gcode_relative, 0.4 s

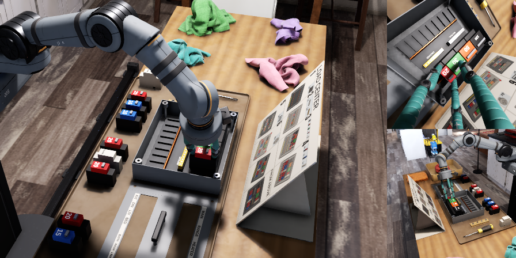R 671 43 933, -1 47 -88, 0 88 47, 51. Base. Camera 836 -934 1837, -15 75 -65, 97 22 3

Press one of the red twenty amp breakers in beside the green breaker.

G91 G1 X0.1 Y0.0 Z-8.8 A0.0 B0.0 C0.0 S12.0
